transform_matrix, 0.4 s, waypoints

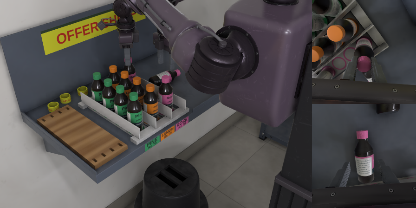R 556 -141 87, 0 0 -100, -99 12 0, 58. L 613 10 140, 0 0 -100, 72 -70 -1, 26. Base. Camera -314 784 743, 59 -58 -56, -71 -70 -2
right matrix: -0.121 -0.993 0.001 0.556 -0.993 0.121 -0.002 -0.141 0.002 -0.001 -1.000 0.087; gripper: 0.058
left matrix: 0.695 0.719 -0.003 0.613 0.719 -0.695 0.005 0.010 0.001 -0.006 -1.000 0.140; gripper: 0.026
base: 0.000 0.000 0.000

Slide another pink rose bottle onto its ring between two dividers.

right matrix: -0.118 -0.993 0.001 0.558 -0.993 0.118 -0.001 -0.127 0.001 -0.001 -1.000 0.036
left matrix: 0.688 0.725 -0.004 0.614 0.725 -0.688 0.004 0.011 0.000 -0.005 -1.000 0.132; gripper: 0.017
